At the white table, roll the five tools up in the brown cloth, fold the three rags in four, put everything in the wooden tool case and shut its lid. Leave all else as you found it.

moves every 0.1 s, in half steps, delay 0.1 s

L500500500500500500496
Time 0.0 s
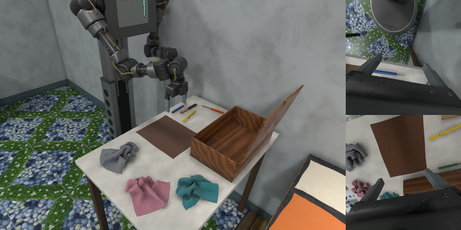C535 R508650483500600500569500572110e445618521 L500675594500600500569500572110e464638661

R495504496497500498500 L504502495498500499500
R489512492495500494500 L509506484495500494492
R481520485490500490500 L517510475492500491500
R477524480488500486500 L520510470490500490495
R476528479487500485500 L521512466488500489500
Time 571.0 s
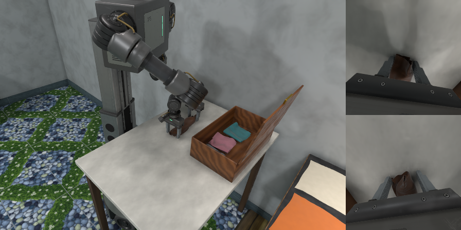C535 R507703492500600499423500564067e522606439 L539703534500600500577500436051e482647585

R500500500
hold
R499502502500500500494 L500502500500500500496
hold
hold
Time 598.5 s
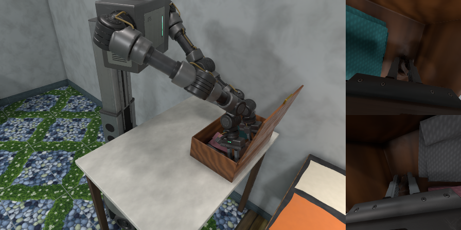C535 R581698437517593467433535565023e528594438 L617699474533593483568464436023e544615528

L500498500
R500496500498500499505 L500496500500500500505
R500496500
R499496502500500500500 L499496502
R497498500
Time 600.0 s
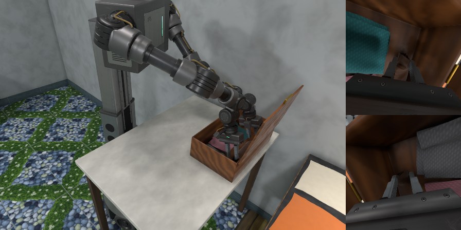C535 R579691438518593467433536565032e529588431 L616691477533593483568464436032e540623534

R487466507 L490466513
R486462509 L491462516
R484460511 L489460514
R487462510 L490464513
R488470509 L492470511
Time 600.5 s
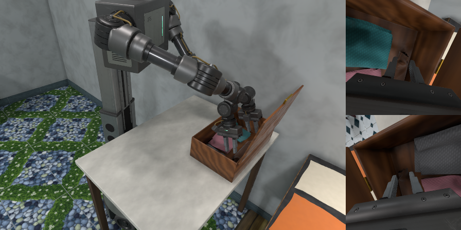C535 R575682440518593467433536565032e530582426 L614682480533593483568464436032e536628539

R492484504 L494484508
L498492503
hold
hold
hold
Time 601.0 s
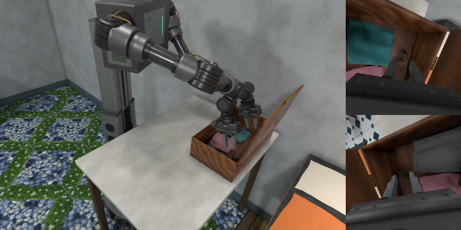C535 R574678441517593467433536565032e530580425 L613678482533593483568464436032e535629541

R492482504502500501500 L497484500500502500503
R484464505504500501500 L493466502498502499504
R478446506506498502500e501454468 L490450507
R475440503508498503500e506434472 L487446507
R474438505509498504500e509420479 L488440506497502500500
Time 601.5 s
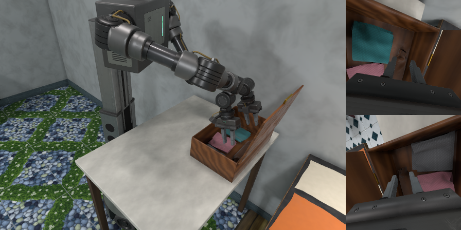C535 R570669442517594470432533565032e531572420 L611670482534592482567463435036e535630543

R469442504509500504500e503430477 L490438507496502499504
R466450505509500504500e497448475 L491436506
R464460505509500504500e492464471 L492438501498500499500
R459472501509498504500e490464470 L495436496497500500500
R454482495508498503503e489466472 L499436494496502499505
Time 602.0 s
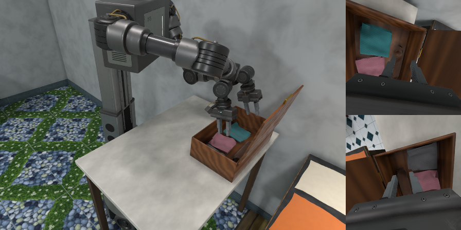C535 R563659443514596477431526567032e530561414 L609656483534592480566461436040e534630543

R443486486506496505500e482476461 L502436491
R434486485509496504500e473484449 L504434488496502499500
R426488479509496504500e467488437 L505432484496500499500
R419490474509496504500e463490436 L506432482496500499505
R415492470506494505500 L507432480497500498500
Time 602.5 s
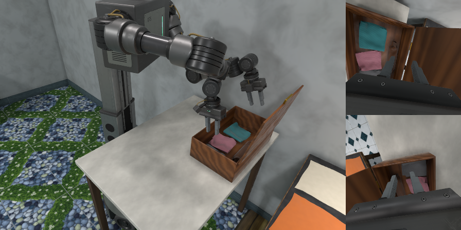C535 R547655440512598484428520566035e525555404 L610640481535591476565458437050e538627539

R415492470506494505504 L509434482496502499500
R415494470506494505500 L512436481496502499500
R416494471508494506505 L513438480496502499505
R421498472506494505500 L511440478
R424498475506496505500 L513444477497500500500
